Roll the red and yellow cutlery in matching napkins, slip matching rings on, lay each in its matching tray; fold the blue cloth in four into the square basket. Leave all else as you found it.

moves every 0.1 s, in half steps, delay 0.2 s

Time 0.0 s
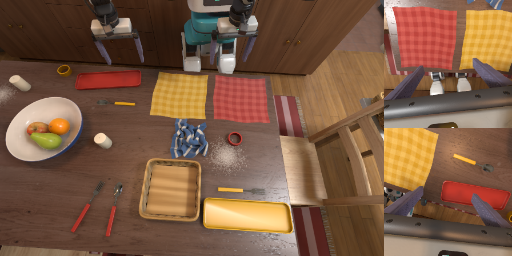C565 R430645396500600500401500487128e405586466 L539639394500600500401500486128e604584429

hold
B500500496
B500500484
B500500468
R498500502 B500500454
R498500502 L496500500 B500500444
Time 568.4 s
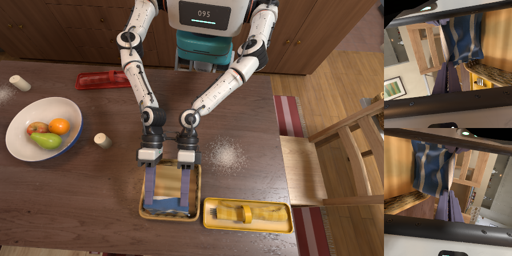C565 R470652256496545411498411455003e445616385 L497652255496545411502589545003e551607367

hold
R500500498498500500500 L500500496498500500500
R498500494496500500500 L500500494496500500500
R498500488494500500500 L498502490492500502500
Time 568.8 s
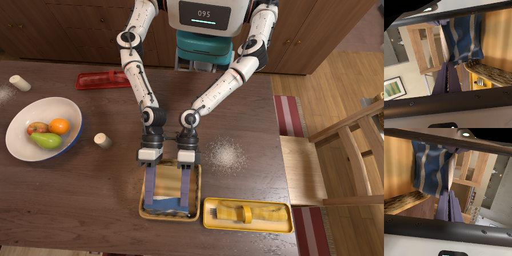C565 R470652256496545411498411455003e445616385 L497652254496545411502589545003e551607367

R501500484490500502500 L499500484490500502500
R501502486490500502500 L499500486492500500500
R500502490494500500500 L500502490494500500500
R500504496 L500506496
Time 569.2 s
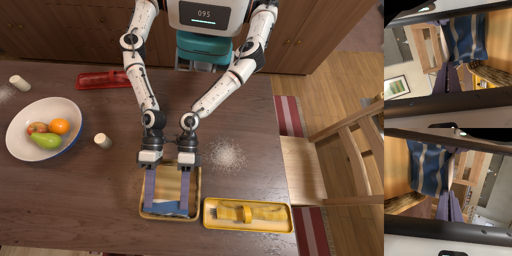C565 R470653253496540409498408460003e447618385 L497652252496540408502592540003e550609368

R500508504 L500508504500500500500
R500512512504500500500 L500510512504500500500
R499514518510500500500e484488501 L501512518508500500500
R501514522512500500500e482486501 L503516522512500500500
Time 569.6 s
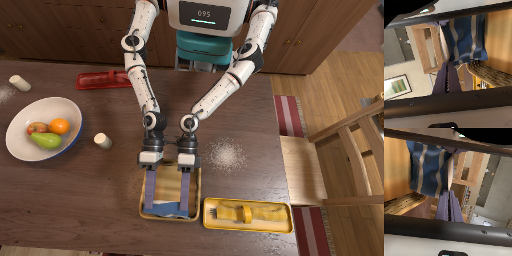C565 R470654253496539408498408461003e447619385 L497654252496539408502592539003e549611368

R501516524514500499500e480490505 L503518524514500499500
R501520526516500499500e482492505 L499518526516500499500
R501520526516500499500e488488502 L501518526516500499500
R503522526518500499500e494492500 L501522526518500499500
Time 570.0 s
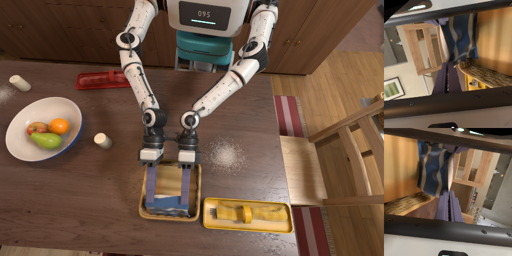C565 R470658258496548412498412452003e443617386 L497657257496547412502588547003e552608367

R501522526518500501500 L501522526518500499500
R501522526518500501500 L501524526518500501500
R501522526518500499500 L501522524518500501500
R501524526518500499500 L503524524518500499500
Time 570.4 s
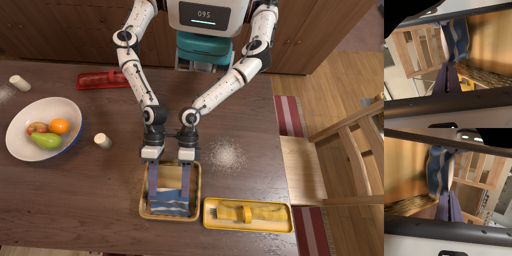C565 R470662264496559419498419441003e441616386 L497662263496559419503581559003e554607366

R501526526518500499500 L501524526518500499500
R501524524518500499500 L501526526518500499500
R503524524518500499500 L501526524518500499500
R503526524518500499500 L501524524518500499500
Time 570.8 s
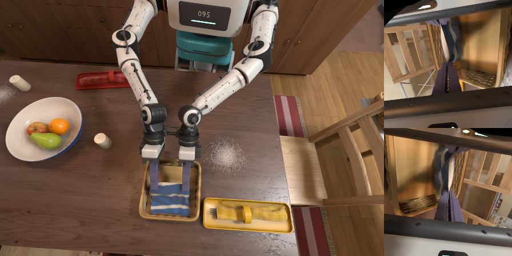C565 R470668269497569428497428431003e441615386 L498667268496569428503572569003e555607366

R501524524518500499500 L501522524518500499500
R499522524518500501500 L501524524518500499500
R499522522518500501500 L501524522516498499500
R501522520516500499500 L501522520516498501500
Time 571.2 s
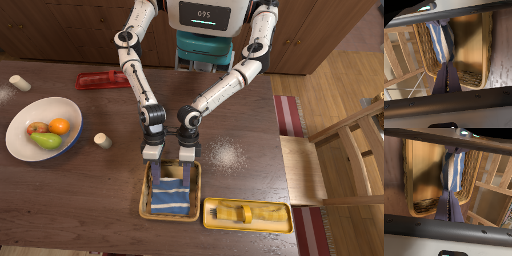C565 R471673275497579438496438421003e443616386 L498673274497579438504562579003e554609366

R501522520516500499500 L501520520518500501500
R501522520516500501500 L501520518516500499500
R501520518514500501500 L501520516514500499500
R499516514512500498500 L499516514512500498500
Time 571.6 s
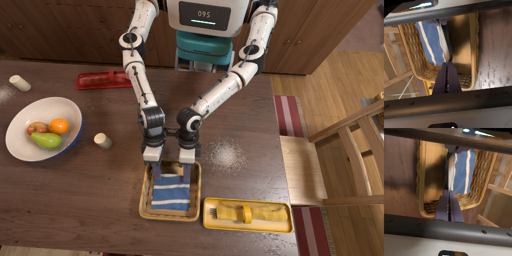C565 R471678279498586449496449414003e447617385 L498677278498586449504551586003e552611367

R500514510510500500500 L502514512510500498500
R502510506508500500500 L500510508506500500500
R500506504 L502506502504500500500
hold
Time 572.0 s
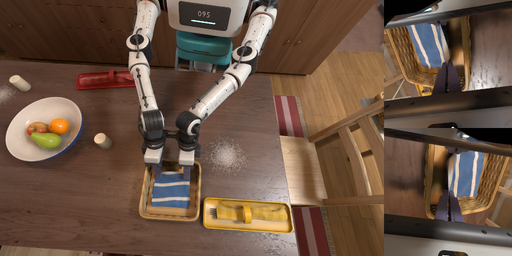C565 R471682282498590457496457410003e453618385 L498681281498590457504543590003e547614369

L498502502
hold
hold
hold
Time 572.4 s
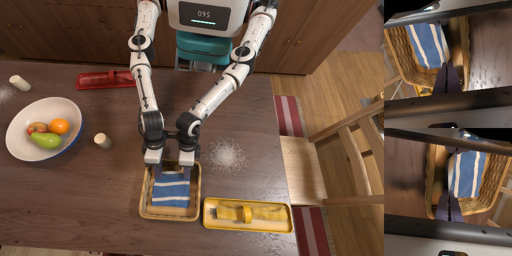C565 R471682283498591458496458410003e455618385 L498682282498591458504542591003e545615369

R500500500500500500503
hold
R500498498500500500509 L500498498500500500509
hold
R502498498500500500510 L500498498500500500519
R500498496
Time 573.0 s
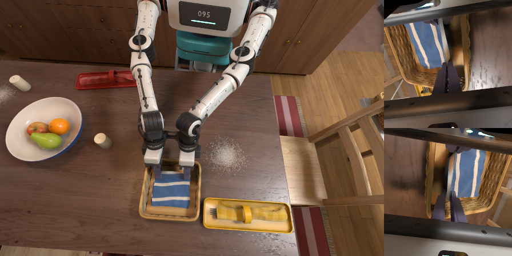C565 R471682282498591458496457410012e455618384 L498681281498591458504542591003e545615369

R500496496500500500505 L500498498500500500524
R500496498 L500496498
R500496500 L498496498
R500494500 L498492500
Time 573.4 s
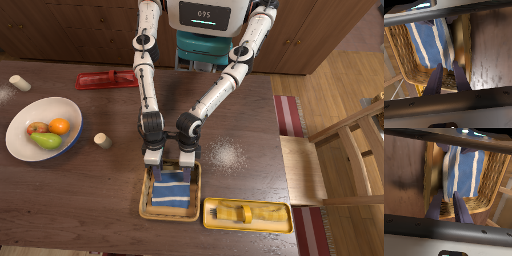C565 R471681282498591458496458410027e459618384 L498681281498591458504542591027e544615370

R498490502 L500490502
R500486502 L502486502
R500484504 L500486504
R502484506 L500484504
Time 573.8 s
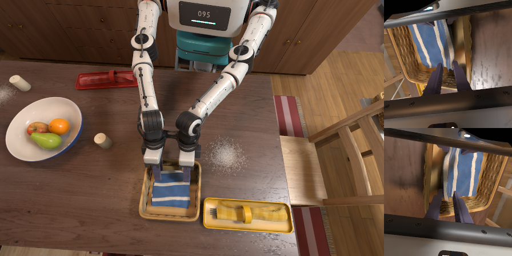C565 R471679282498591458496457410027e458617384 L498679281498591458504542591027e544615370

R498484506500500500503 L502482506
R500480506 L500480508
R502474508500500500504 L500474508498500500503
R502470512498500500500 L500468510
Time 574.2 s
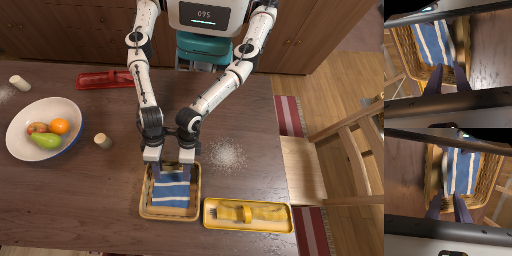C565 R471676283498590457496457410027e453615384 L498675282498591458504542591027e547612368

R499466514498500500507e460478506 L501466514498500500506
R499462514496500500500e460470508 L501462516496500502500
R501458516496500500513e460474508 L503460516496500502507e532462495
R501458520496500500500 L501458518496500500500
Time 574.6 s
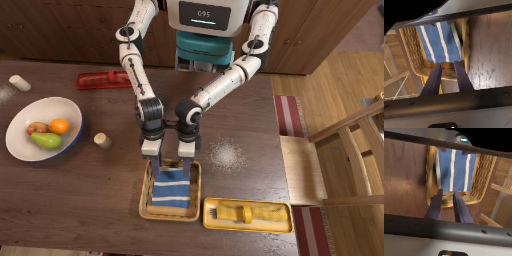C565 R471668286498590456496456410027e446611385 L498668285498590456504544590033e552607367

R499458522496500500515 L499456520494500500507
R501462522494500500500 L501462522494500500500
R501466518494500500503 L503466518496500500503
R500476512 L499478514498500500500
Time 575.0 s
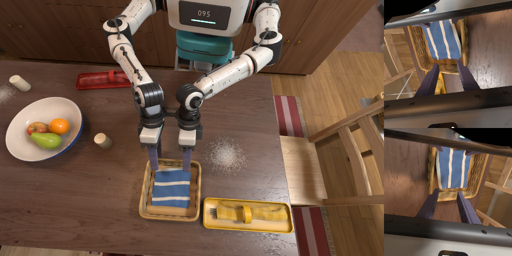C565 R471659290498588452496452412047e437606387 L499659289498587452504548587047e560599366

R500488506 L500488508
L500496502
hold
R500500500
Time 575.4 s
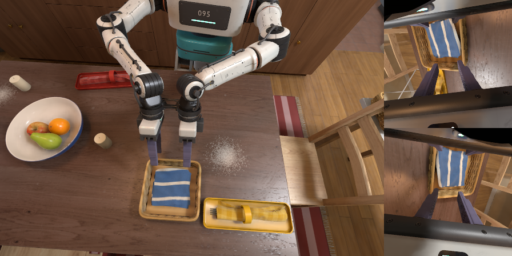C565 R471655293498587450496450413050e433604389 L499654292498587450504550587050e563595366

hold
R500498504500500500503 L502498504500500500503
R498494510 L504494510
R495486520502500500512 L509486518502500500512
R493476536506500498500 L517476533506498500500
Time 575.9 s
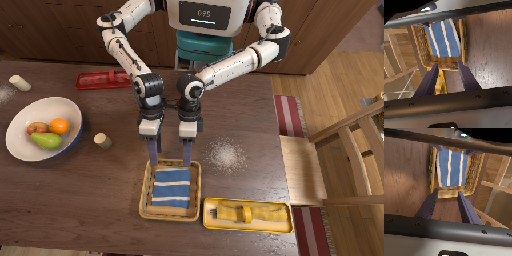C565 R471655293498587451496450413050e432603389 L499654292498587450504550587050e563594366

R490468550508502498523 L522470547508498500520e536468507
R490464558510502498500e471468519 L526464557510498500500
R488460562510502498511e469468521 L528462561512498500511
R485460563510502498500 L530462561512498500500
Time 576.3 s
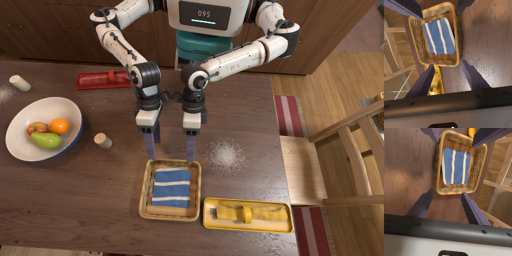C565 R470650300498588453495453412073e427601392 L502649299498588453503547588073e569590367

R485464563512504498508 L532464559512496500508
R486470561512506498500 L536468557510494500500
R486476561510508496506 L542476558510492502506
R481482563510508496500 L550484554510490502500
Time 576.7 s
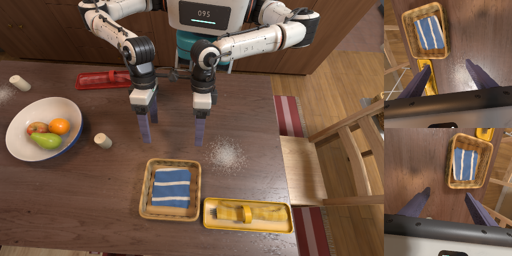C565 R467641314498592460493460409092e420595397 L509641312498592460501540592092e579583369

R481488563510510496506 L554488552510490502506e555486516
R482490561508512496500 L556490552510488502500e555486520
R480490561508512496506e471486529 L558490552510488502506
R480490561510512496500e473490527 L558490552510488502500
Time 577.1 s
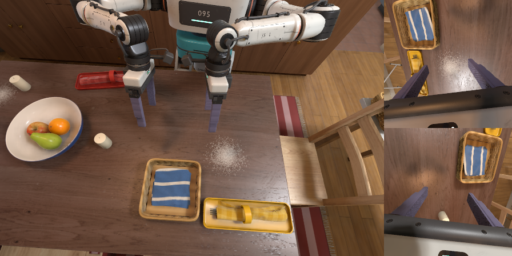C565 R463637328498594467485467407104e413593402 L519637325499594466494534594104e591580372

R482490561510512496506e473494527 L558490552510488502506
R481492563510512496500 L556490552510488502500
R479490563510512496505 L556490550510488502505
R480490561510512496500 L556490550510488502500
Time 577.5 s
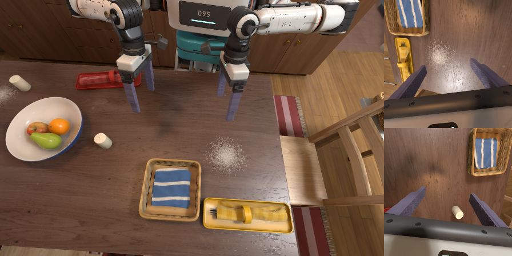C565 R459634342498596472476473407116e406591409 L532634336499596472484527595116e604579377

R482490559508510496505 L554490550510488502505
R484492555508510496500 L550490546510490500500
R486492545508510496500 L542492540508492500500
R491496532506506498500 L529496527506494500500
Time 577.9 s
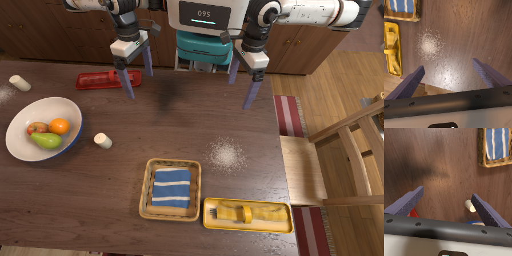C565 R454632356499598478467479408126e400591415 L545632348499598478475521595126e616580384

R495498518 L515498515504496500500
hold
L502500500
Le500494504
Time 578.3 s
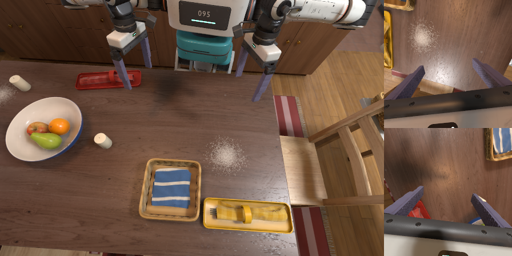C565 R452631364499598482462483409126e397591419 L552631354499598482470516594126e622582387

R500500500
hold
hold
hold
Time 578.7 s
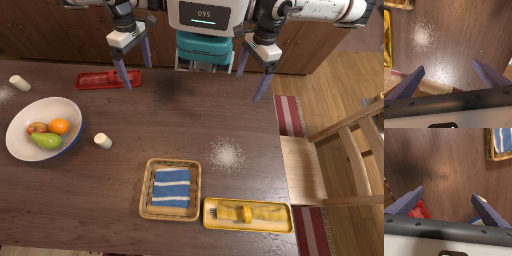C565 R452631364499598482462484409126e397591419 L552631354499599483470516594126e622581388

hold
hold
hold
hold
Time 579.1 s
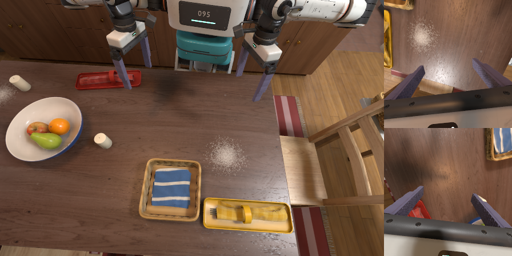C565 R452631364499598482462484409126e397591419 L552631354499599483470516594126e622581388

hold
hold
hold
hold
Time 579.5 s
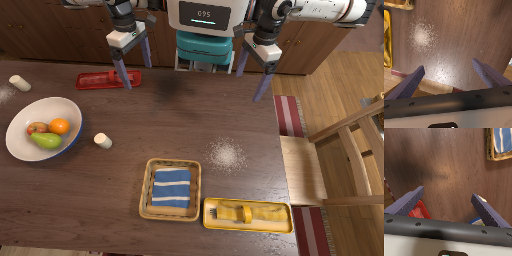C565 R452631364499598482462484409126e397591419 L552631354499599483470516594126e622581388

done
